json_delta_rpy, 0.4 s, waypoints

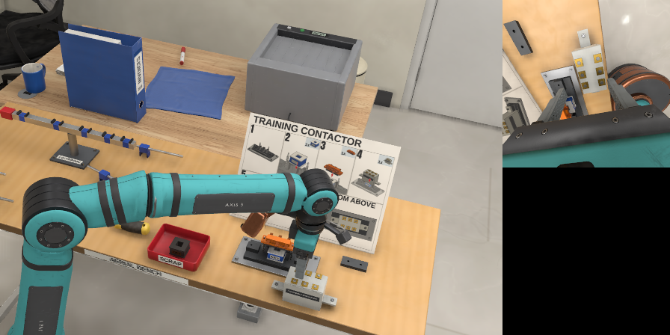R 481 -523 116, 0 1 -100, -99 -11 0, 76. Camera -531 -771 1230, 72 29 -63, 41 -91 6

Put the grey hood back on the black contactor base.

{"arm": {"position": {"x": -11.8, "y": -15.4, "z": -3.5}, "rotation": {"roll": -0.5, "pitch": 0.0, "yaw": -0.1}}}
